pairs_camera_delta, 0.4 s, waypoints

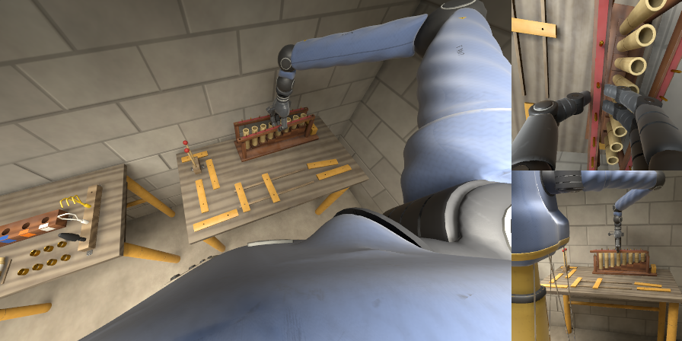R 127 -250 966, -1 51 86, -40 -79 46, 16, tips 0 -20 175, 15 19 177, -15 19 177. Base. Head -16 58. Camera 921, 0 -52 -85

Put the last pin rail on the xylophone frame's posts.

position x=+14 y=-21 z=+15 rotation rx=+0.2 ry=+0.2 rz=+0.0 grip=-15 thumb thumb_x=+0 thumb_y=+26 thumb_z=-13 index index_x=+0 index_y=-21 index_z=-9 middle middle_x=+0 middle_y=-21 middle_z=-9 | base forward=+0 left=+0 turn_left=+0.0
